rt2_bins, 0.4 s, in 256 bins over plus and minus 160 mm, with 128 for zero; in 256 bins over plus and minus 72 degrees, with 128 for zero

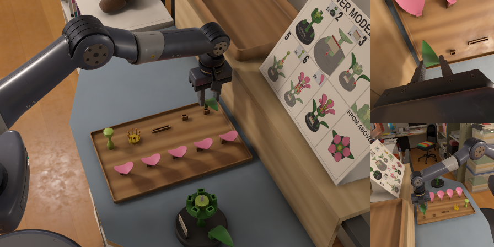R 685 225 84, -1 6 -100, -97 -24 -1, 36. Base. Camera 459 -800 1098, 10 68 -73, 99 -15 0

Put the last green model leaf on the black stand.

0 114 77 156 127 125 182 254 128 128 128
